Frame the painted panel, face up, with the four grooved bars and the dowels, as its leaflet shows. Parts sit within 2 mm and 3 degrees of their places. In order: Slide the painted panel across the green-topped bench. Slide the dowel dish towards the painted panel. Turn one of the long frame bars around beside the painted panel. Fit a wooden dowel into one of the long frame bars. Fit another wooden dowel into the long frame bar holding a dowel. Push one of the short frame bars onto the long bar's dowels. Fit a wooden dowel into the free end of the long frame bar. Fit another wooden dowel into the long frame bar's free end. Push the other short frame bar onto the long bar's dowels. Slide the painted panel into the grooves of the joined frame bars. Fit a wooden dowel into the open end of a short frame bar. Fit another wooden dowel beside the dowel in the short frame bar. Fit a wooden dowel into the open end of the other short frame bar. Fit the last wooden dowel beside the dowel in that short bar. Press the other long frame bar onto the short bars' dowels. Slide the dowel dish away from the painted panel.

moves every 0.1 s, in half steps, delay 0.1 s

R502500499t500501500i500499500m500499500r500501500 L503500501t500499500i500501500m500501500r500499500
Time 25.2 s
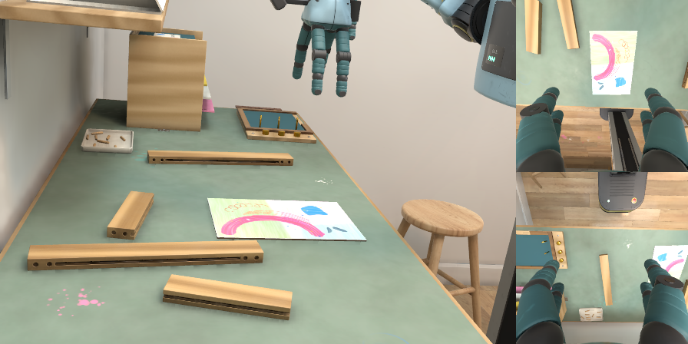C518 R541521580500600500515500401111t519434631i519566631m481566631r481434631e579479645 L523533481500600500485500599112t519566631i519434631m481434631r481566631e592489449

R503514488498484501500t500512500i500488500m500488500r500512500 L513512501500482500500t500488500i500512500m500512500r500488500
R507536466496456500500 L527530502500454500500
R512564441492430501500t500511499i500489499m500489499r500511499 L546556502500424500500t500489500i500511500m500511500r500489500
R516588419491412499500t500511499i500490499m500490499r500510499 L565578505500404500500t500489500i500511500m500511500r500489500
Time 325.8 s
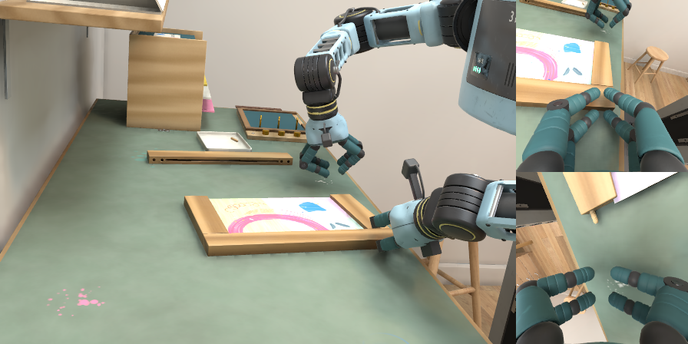C518 R544590541532594511406530517016t519484609i519517610m481516609r481484609e558521602 L559589467487554583595482526004t519510631i519490631m481488633r481510632e615533369

R410474615530614513500
R404480622531614511500 Lm500500499
R399484626531614511500
R398490628530614509500
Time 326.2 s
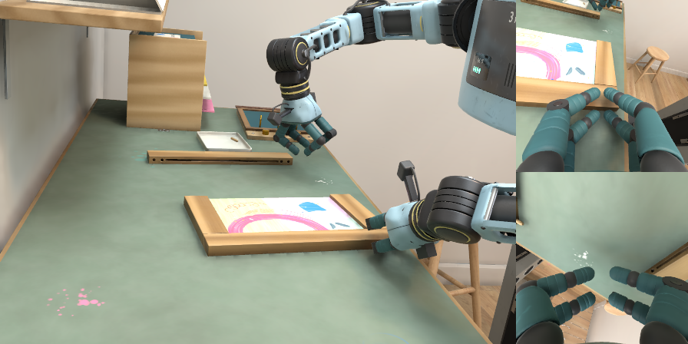C518 R531585558531595507434517573015t519484609i519516610m481516609r481484609e565516608 L558590468487553583595482527004t519510631i519490631m481489631r481510632e614534369

R398494628530614509500
R399500626530616509500 Lm500501500
R404504622531616506500
R409510613530616504500
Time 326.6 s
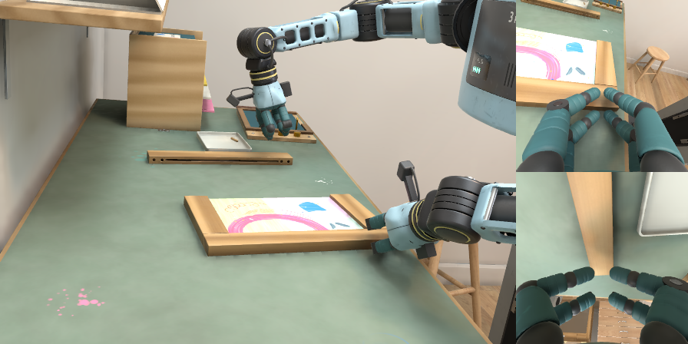C518 R516584575531595503482503598015t519484609i519516610m481516609r481484609e565516609 L558590468487554583595482527004t519510631i519490631m481489631r481510632e614534369

R419512604530614504500 Lr500500499
R429516589529612503500
R441518575528606503500
R455524556522586501500
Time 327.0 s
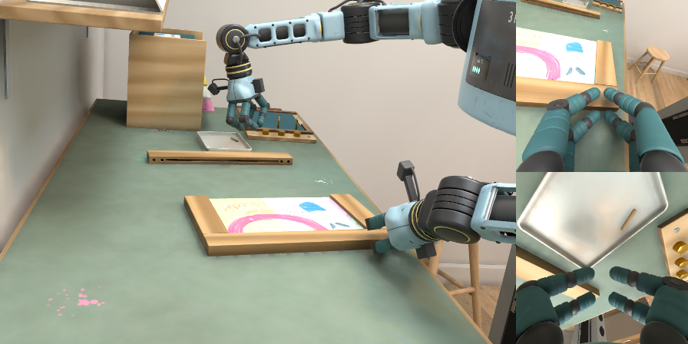C518 R501586594529596498550487586015t519484609i519516610m481516609r481484609e559517604 L558590468486554583595482527004t519510631i519490631m481490631r481510631e614534369

R468526542516562502500
R482522523
R492514512507516501500 L502500499
hold
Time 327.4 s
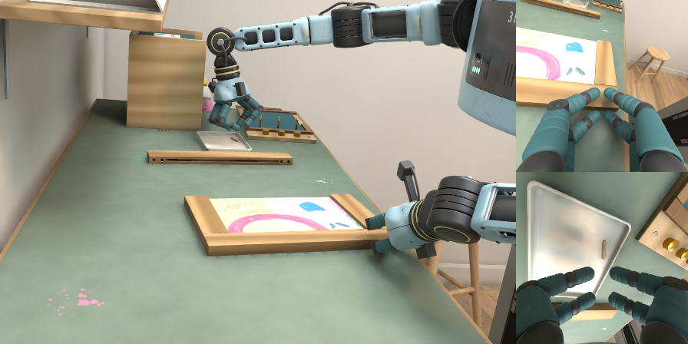C518 R494589602528596495579480558015t519484609i519516610m481516609r481484609e554520599 L558590468487554583595482527004t519510631i519490631m481490631r481510631e614534369

hold
R502500499500500500500
hold
hold
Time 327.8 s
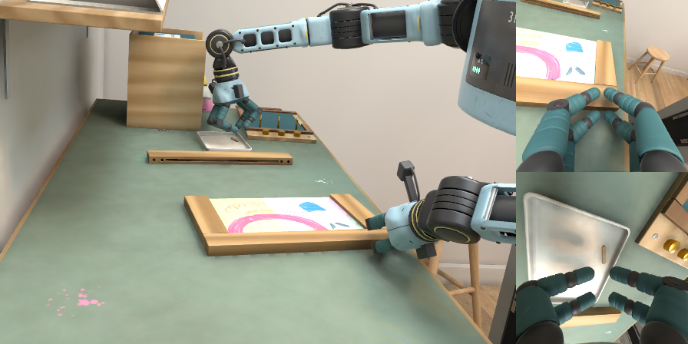C518 R494590603528596496581479555015t519484609i519516610m481516609r481484609e553520598 L558590468487554583595482527004t519510631i519490631m481490631r481510631e614534369

R501498497
hold
Lm500499501
hold
hold
Lm500499500
R503496497
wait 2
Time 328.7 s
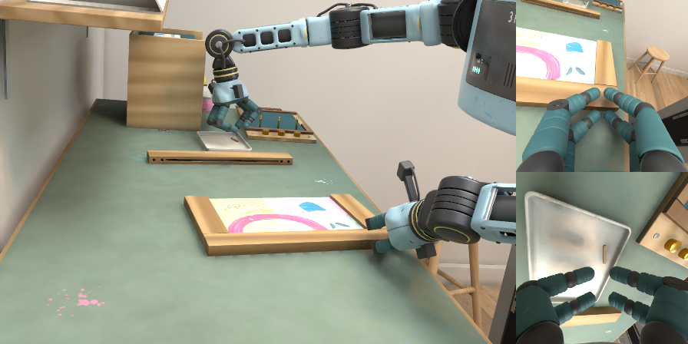C518 R494590603528596495581479556015t519484609i519516610m481516609r481484609e553520598 L558590468487554583595482527004t519510631i519490631m481490631r481510631e614534369

R502498499
hold
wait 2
R503512501503510497500
R503526503506518493500
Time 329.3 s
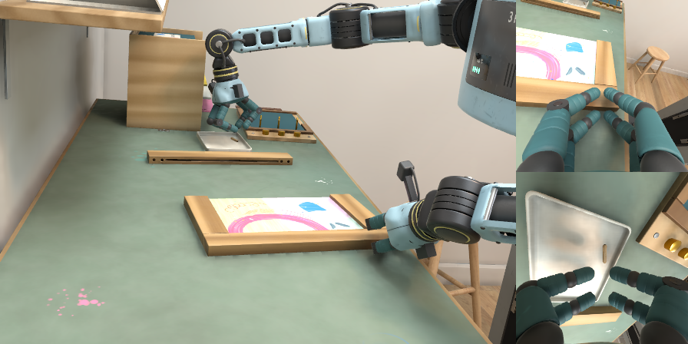C518 R494590602528596495581479555015t519484609i519516610m481516609r481484609e553520598 L558590468487554583595482527004t519510631i519490631m481490631r481510631e614534369

R503534503506520493500 Lm500499501
R503532501504516494500
R502524499
R502518499 Lm500498501
